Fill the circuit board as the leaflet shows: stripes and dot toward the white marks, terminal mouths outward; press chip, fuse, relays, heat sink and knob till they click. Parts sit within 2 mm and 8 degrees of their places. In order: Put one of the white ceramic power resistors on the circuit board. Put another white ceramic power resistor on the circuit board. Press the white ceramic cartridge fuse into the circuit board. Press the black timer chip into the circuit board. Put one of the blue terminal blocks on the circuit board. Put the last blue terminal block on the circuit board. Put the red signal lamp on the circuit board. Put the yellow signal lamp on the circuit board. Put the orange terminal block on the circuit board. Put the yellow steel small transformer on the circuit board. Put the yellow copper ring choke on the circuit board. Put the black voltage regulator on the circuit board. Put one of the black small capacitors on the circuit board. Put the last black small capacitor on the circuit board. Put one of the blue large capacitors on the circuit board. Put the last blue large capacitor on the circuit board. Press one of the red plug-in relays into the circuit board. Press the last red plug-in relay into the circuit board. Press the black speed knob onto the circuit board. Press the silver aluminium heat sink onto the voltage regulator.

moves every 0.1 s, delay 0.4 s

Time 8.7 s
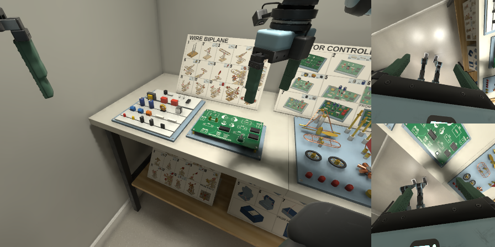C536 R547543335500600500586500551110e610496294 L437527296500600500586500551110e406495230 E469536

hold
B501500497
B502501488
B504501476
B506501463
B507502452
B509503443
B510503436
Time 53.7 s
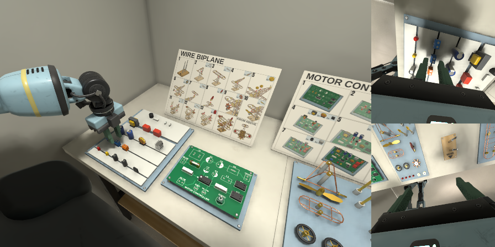C541 R622543243500600500585500447110e611493167 L434613357500600500552500585025e377543307 E531541

L500513501
L500514501
L500512500
L500507500
hold
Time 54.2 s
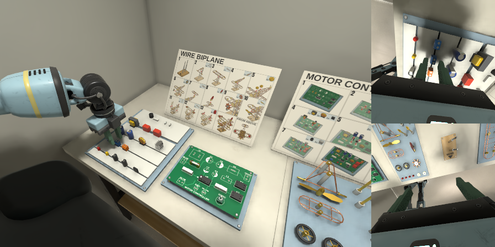C541 R622543243500600500585500447110e611493167 L434616357500600500552500585025e378544307 E531541

hold
L500500500500500500484
hold
hold
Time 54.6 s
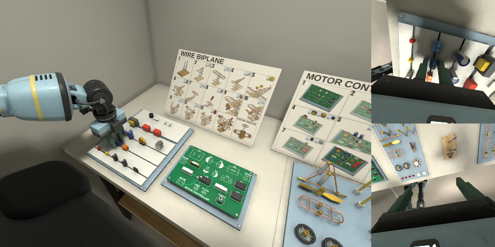C541 R622543243500600500585500447110e611493167 L434620357500600500552500585025e379544308 E531541

L500500499500500500495
hold
L500500500
hold
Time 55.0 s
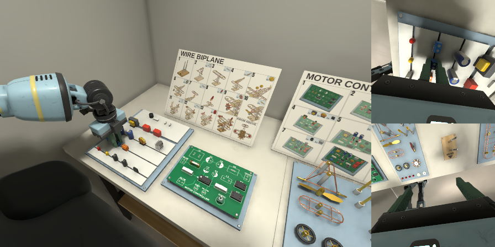C541 R622543243500600500585500447110e611493167 L434620357500600500552500585013e379544308 E531541

hold
L500493500
L501485499
L506477496
L514474491
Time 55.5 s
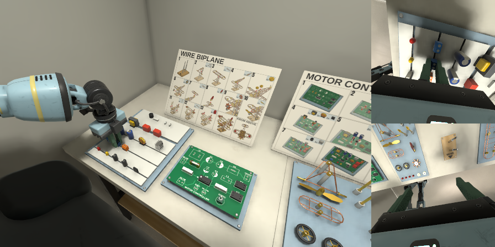C541 R622543243500600500585500447110e611493167 L434620357500600500552500585013e378544308 E531541

L528483482
L541494474e514492515
L546500469e520491519
L547500469e524492521
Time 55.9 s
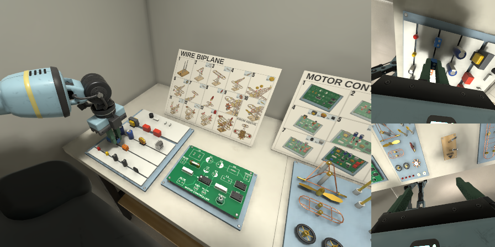C541 R622543243500600500585500447110e611493167 L437611355500600500552500585013e378543307 E531541

L547501469e526492522
L547500469e531493523
L547500469e537492524
L547501469e542492524
